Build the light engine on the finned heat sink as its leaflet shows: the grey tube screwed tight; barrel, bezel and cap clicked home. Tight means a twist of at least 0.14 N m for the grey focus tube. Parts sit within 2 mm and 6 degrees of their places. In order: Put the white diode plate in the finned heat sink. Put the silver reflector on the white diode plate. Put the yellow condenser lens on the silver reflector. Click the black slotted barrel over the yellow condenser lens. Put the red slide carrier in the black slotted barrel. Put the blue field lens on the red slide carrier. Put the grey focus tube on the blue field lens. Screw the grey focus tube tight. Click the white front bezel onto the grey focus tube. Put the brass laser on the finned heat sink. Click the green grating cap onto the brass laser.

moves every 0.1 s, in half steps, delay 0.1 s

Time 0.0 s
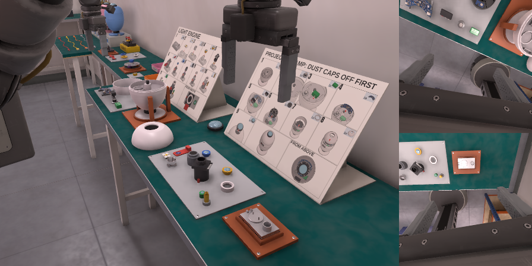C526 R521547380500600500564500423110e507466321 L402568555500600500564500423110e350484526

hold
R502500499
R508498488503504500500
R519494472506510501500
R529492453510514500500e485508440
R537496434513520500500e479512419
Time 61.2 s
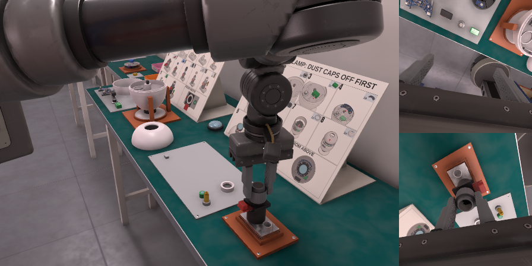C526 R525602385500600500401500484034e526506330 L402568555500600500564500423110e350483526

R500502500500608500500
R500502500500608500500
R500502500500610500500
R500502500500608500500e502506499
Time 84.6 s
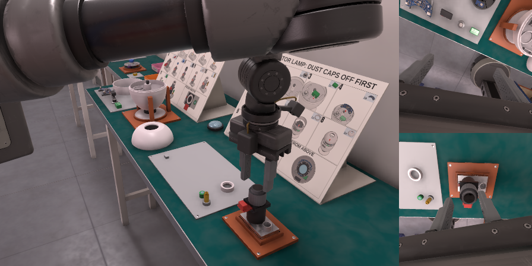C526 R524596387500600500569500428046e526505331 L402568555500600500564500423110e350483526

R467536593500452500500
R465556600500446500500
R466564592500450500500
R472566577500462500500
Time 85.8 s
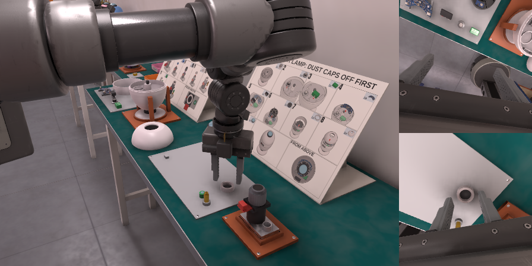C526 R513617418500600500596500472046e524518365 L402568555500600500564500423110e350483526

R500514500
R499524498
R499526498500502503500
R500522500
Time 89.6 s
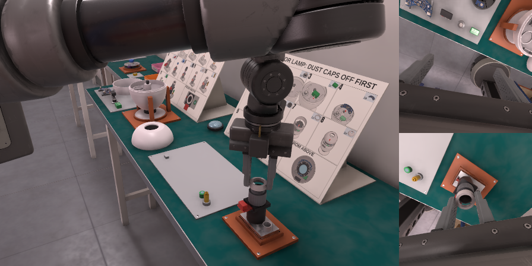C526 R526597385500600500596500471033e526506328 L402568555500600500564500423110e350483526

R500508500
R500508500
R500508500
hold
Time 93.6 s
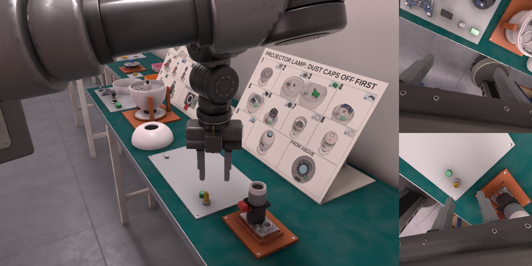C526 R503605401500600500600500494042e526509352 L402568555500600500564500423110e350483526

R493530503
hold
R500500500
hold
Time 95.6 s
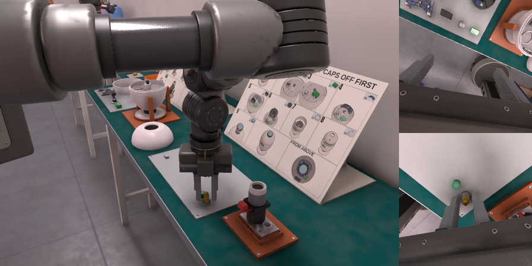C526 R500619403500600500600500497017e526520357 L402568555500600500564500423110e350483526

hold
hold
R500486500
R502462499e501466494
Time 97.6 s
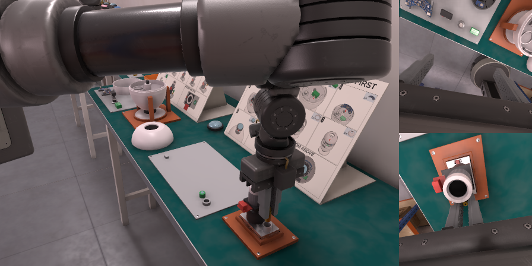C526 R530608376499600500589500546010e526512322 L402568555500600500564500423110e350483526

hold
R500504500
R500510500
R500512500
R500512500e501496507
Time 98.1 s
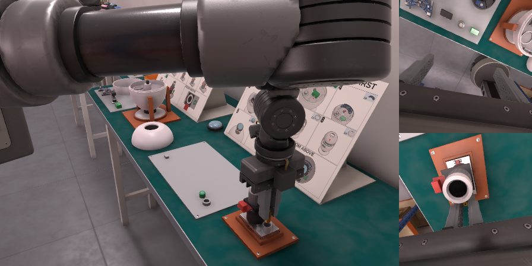C526 R530609376499600500589500546010e526512322 L402568555500600500564500423110e350483526

R500510500500498500500e501498504
R500510500
R500510500
R500512500
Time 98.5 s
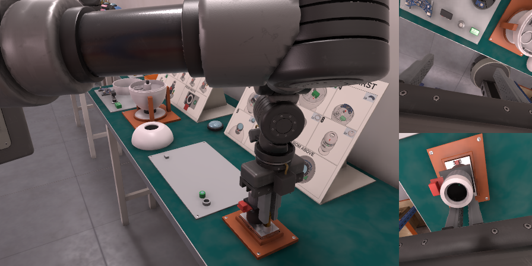C526 R530611376499600500588500547010e526513323 L402568555500600500564500423110e350483526

R500510500
R500508500
R500504500
hold
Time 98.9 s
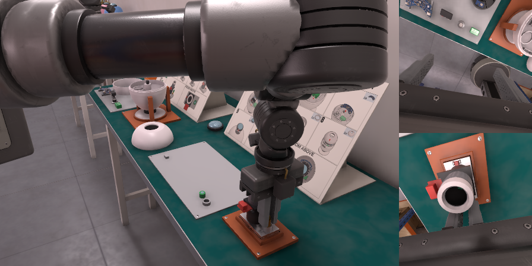C526 R530614376499600500588500547010e526514324 L403568555500600500564500423110e350483526

hold
R500500500500500500517
hold
hold
hold
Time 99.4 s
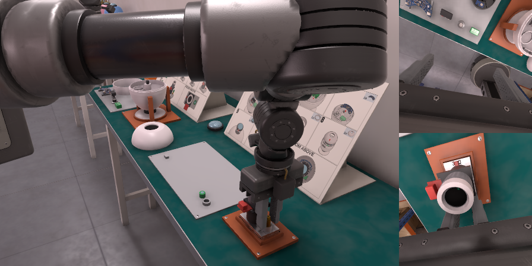C526 R530614377499600500588500547027e526514324 L402568555500600500564500423110e350483526

R499486498
R499462498
R498432501
R497410503
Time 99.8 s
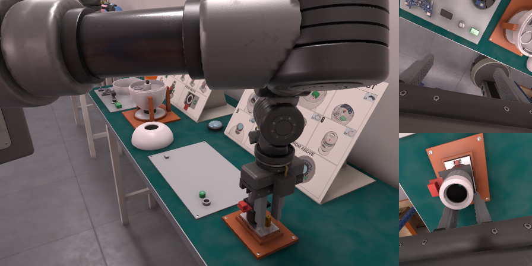C526 R530611376500600500588500547027e526512323 L403568555500600500564500423110e350483526

R484414518
R461440541e499456534
R437476569
R421510587
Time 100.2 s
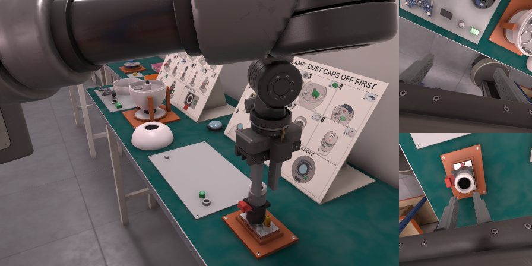C526 R526595380500600501588500547027e525503324 L402568554500600500564500423110e350483526

R412534594
R412548594500500500500
R420560585e497536621
R428570573e491546610
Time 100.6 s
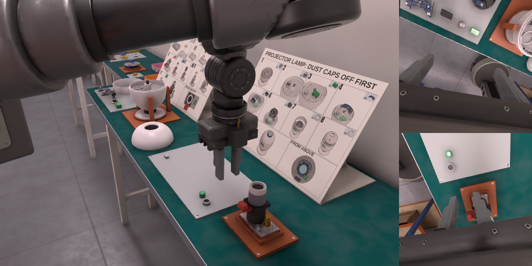C526 R509600398500600500588500547027e526506346 L402568555500600500564500423110e350483526

R450570550e490548580
R471564528
R489546512
R498522501
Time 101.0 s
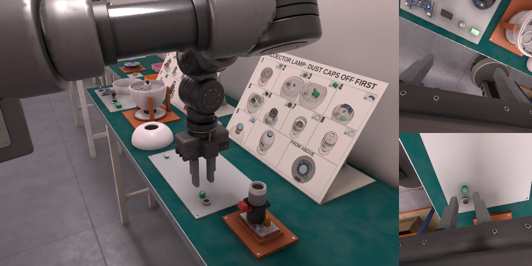C526 R498614410500600500588500547027e524515364 L402568555500600500564500423110e350483526

hold
hold
hold
R500512500
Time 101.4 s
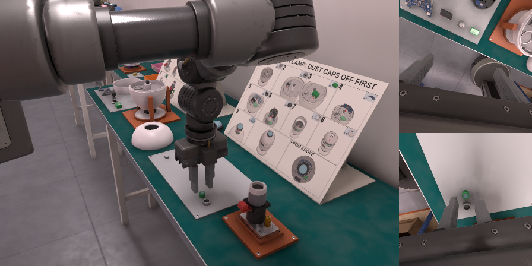C526 R497617410500600500588500547027e524517364 L402568555500600500564500423110e350483526

R502524499
R502528499
R500522500
R500512500499500498500
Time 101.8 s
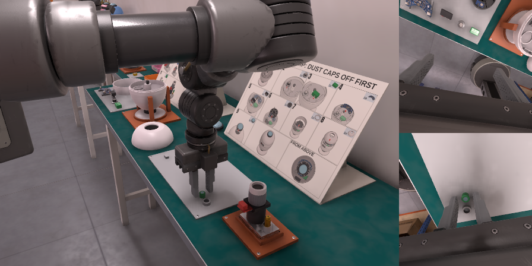C526 R498620410500600500588500547027e524520365 L402568555500600500564500423110e350483526

hold
R500500500
hold
hold
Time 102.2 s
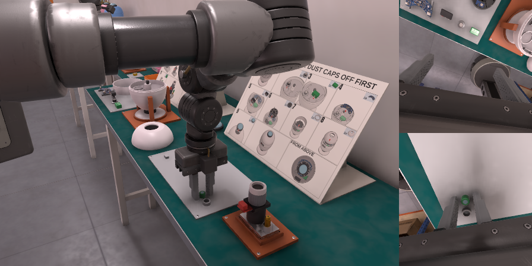C526 R498622410500600500588500547027e524521365 L402568555500600500564500423110e350483526

R500500500500500500473
hold
hold
R499500498
hold
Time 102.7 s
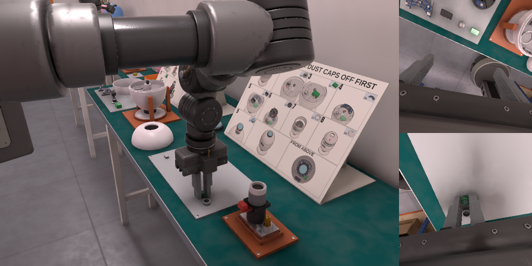C526 R498622410500600500588500547014e524521366 L402568555500600500564500423110e350483526

hold
R502486499
R503464497
R513436487
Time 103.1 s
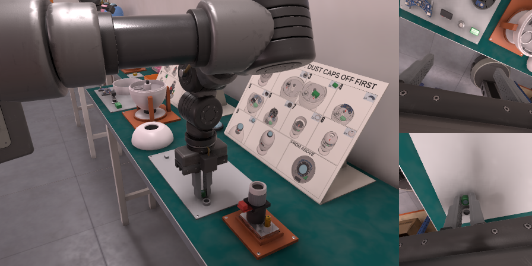C526 R498620410500600500588500547014e524521365 L403568555500600500564500423110e350483526

R527416470
R548412448e510430420
R565420430e507438400
R576432416e503452382
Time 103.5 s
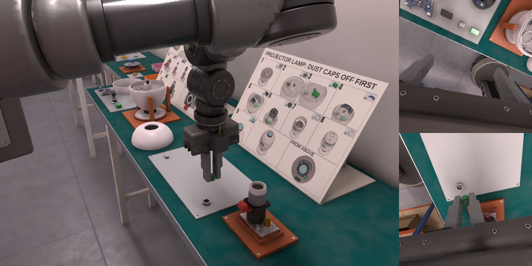C526 R505604403501600500588499547014e525509355 L402568555500600500564500423110e350483526

R584444410e496464380
R585462408
R580480415
R565510430
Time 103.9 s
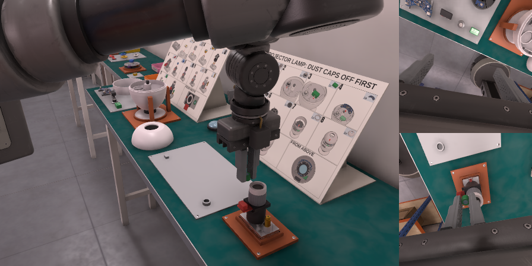C526 R522594385500600500588500547014e525502331 L402568555500600500564500423110e350483526

R542544456
R519564479
R508562494
R502546499
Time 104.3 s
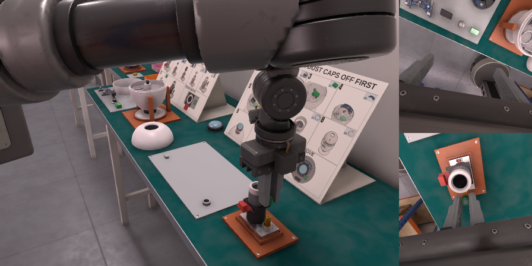C526 R530603377500600499588500547014e525507322 L403568555500600500564500423110e350483526

hold
R498504501
hold
hold
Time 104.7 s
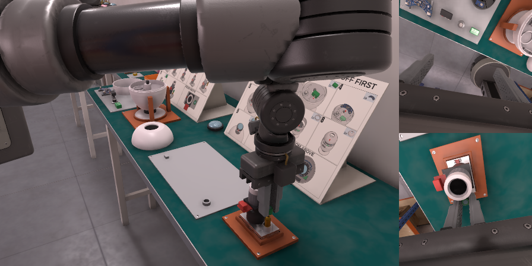C526 R530607377500600500588500547014e526511323 L402568555500600500564500423110e350483526

R500504500
R499510498
R499512498
R500510500e501498504
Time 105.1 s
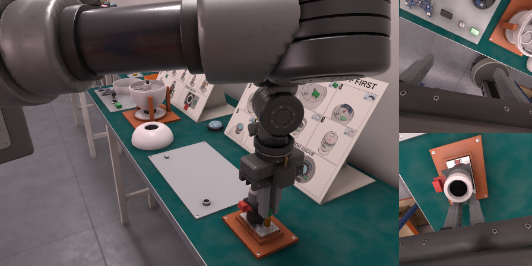C526 R530608377500600500588500547014e526511323 L402568555500600500564500423110e350483526

R500508500
R500506500
R500506500
R500506500
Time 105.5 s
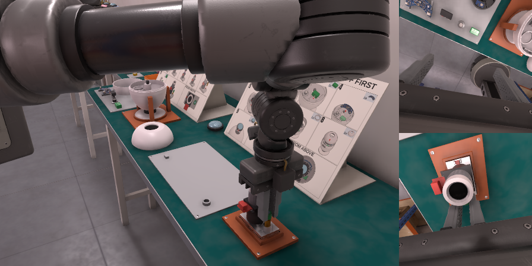C526 R530610377500600500588500547014e526511324 L402568555500600500564500423110e350483526

hold
R500502500
hold
hold
R500506500
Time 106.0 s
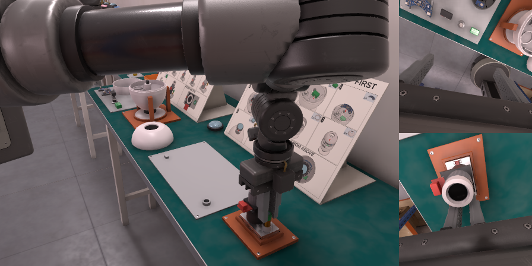C526 R530610377500600500588500547014e526512324 L402568555500600500564500423110e350483526

R500510500
R499512498
R500516497
hold
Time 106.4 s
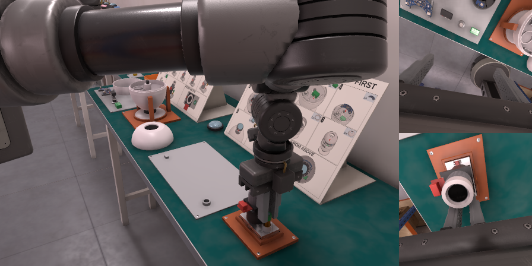C526 R530611377501600500588499547014e526512324 L402568555500600500564500423110e350483526

hold
R499510498
R499504498
R500498500
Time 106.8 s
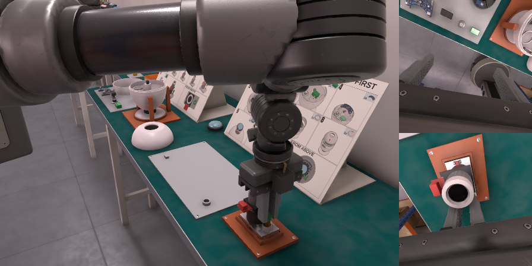C526 R530611377501600500588499547014e526512324 L402568555500600500564500423110e350483526

R500494500
hold
hold
hold
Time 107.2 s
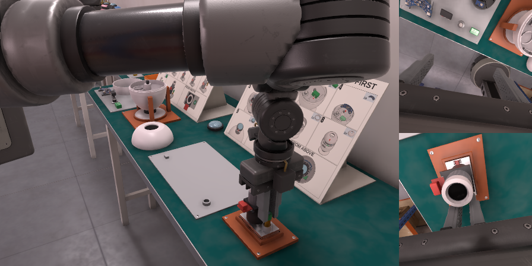C526 R530610377500600500588500547014e526512324 L403568555500600500564500423110e350483526

hold
hold
R500502500
R499506498
hold
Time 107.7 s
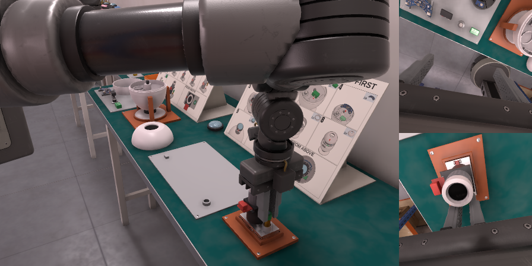C526 R530610377500600500588500547014e526512324 L402568555500600500564500423110e350483526

hold
hold
R500502500500500500528
hold
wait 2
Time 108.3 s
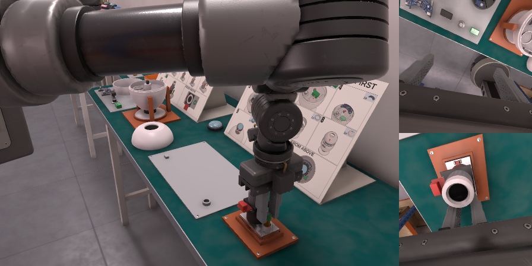C526 R530611377500600500588500547025e526512324 L402568555500600500564500423110e350483526

hold
hold
R500488500
R500468500
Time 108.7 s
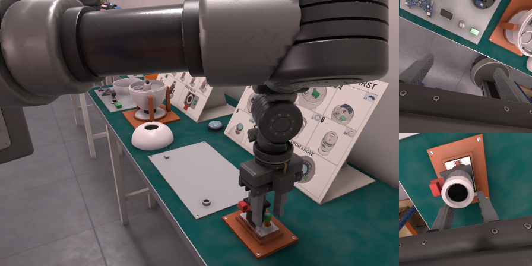C526 R530611377500600500588500547042e526512324 L402568555500600500564500423110e350483526

R500442500
R500418500
R494402499e487442484
R483392501e483424488
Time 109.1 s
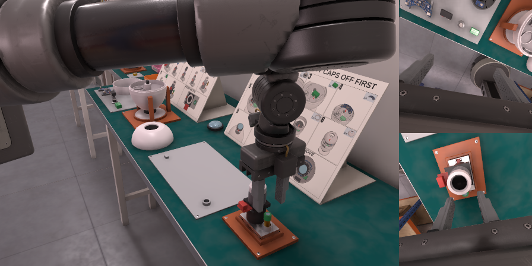C526 R530600377501600500588500547042e525507321 L403568555500600500564500423110e350483526

R466400502e481424495
R446424503e483442498
R438450503
R446470503
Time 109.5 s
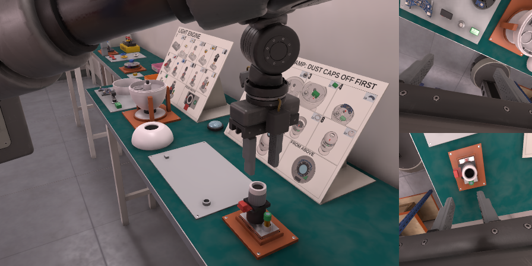C526 R523581377501600500588499547042e521493319 L402568555500600500564500423110e350483526

R464486503
R483496501
hold
hold
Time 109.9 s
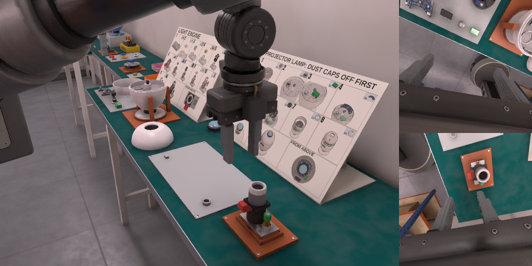C526 R515576377501600500588499547042e520490319 L402568555500600500564500423110e350483526

hold
hold
hold
hold
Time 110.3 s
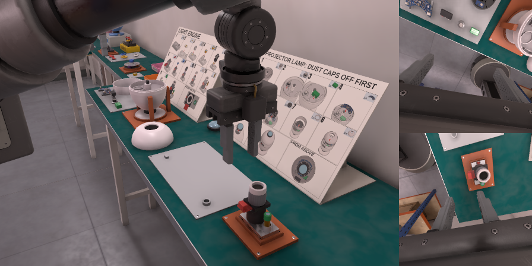C526 R515577377500600500588500547042e520490319 L402568555500600500564500423110e350483526

hold
hold
hold
hold
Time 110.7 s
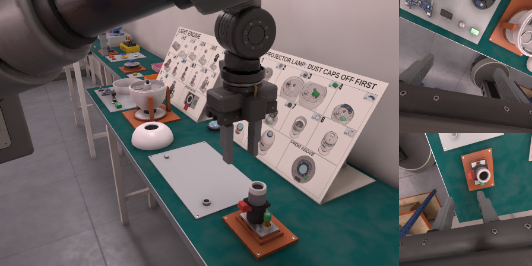C526 R515577377500600500588500547042e520490319 L402568555500600500564500423110e350483526

done
